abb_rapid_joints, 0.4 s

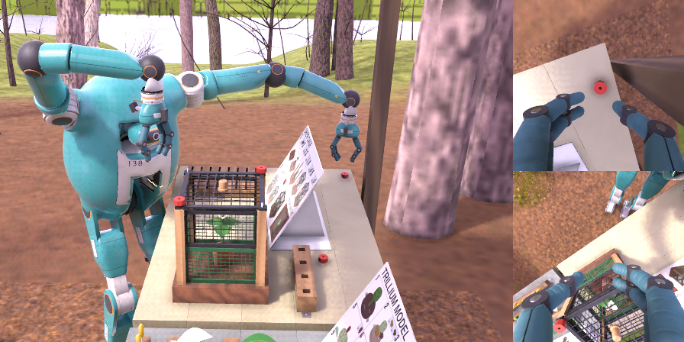R joints 141 58 -108 96 -50 83 125, 440 -124 352, 0 -1 -100, -36 93 -1, 40, tips 0 -29 146, 12 28 147, -12 28 146. L joints 70 94 -102 42 -46 70 -15, 325 762 89, 0 -1 -100, 86 52 0, 40, tips 0 29 146, 12 -28 146, -12 -28 147. Torso joints 471. Base. Camera 1810 -845 974, -72 57 -40, 61 79 2
T_ROB_R: MoveAbsJ [140.8,58.0,-107.7,96.1,-50.4,83.1,124.5], vmax, fine, tool0;
T_ROB_R: g_MoveTo 40.1;
T_ROB_R: Set_thumb [0.0,-29.2,145.8];
T_ROB_R: Set_index [11.5,28.1,146.9];
T_ROB_R: Set_middle [-11.5,28.0,146.3];
T_ROB_L: MoveAbsJ [70.2,93.8,-102.2,41.7,-46.1,69.7,-14.7], vmax, fine, tool0;
T_ROB_L: g_MoveTo 39.5;
T_ROB_L: Set_thumb [0.0,28.7,145.7];
T_ROB_L: Set_index [11.5,-27.7,146.4];
T_ROB_L: Set_middle [-11.5,-28.1,146.8];
Set_torso [471.3];
Set_base [0.0,0.0,0.0];

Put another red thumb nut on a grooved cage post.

T_ROB_R: MoveAbsJ [140.7,57.9,-107.7,95.9,-50.4,83.1,124.4], vmax, fine, tool0;
T_ROB_R: g_MoveTo 40.2;
T_ROB_R: Set_thumb [0.0,-29.1,145.9];
T_ROB_R: Set_index [11.5,27.9,146.8];
T_ROB_R: Set_middle [-11.5,28.6,146.3];
T_ROB_L: MoveAbsJ [65.0,89.5,-102.1,36.6,-42.0,67.5,-11.2], vmax, fine, tool0;
T_ROB_L: g_MoveTo 39.4;
T_ROB_L: Set_thumb [0.0,28.7,145.8];
T_ROB_L: Set_index [11.5,-28.4,146.2];
T_ROB_L: Set_middle [-11.5,-27.9,146.7];
Set_base [0.1,-0.1,0.0];
